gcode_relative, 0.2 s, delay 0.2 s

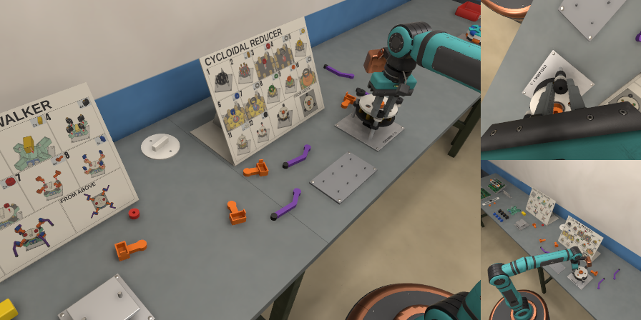R 572 -24 107, 1 0 -100, 32 95 0, 24. Base. Camera -38 772 741, 63 -36 -69, -43 -90 7

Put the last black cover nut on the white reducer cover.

G91 G1 X0.1 Y0.4 Z0.9 A-0.2 B0.0 C-23.5 S0.0
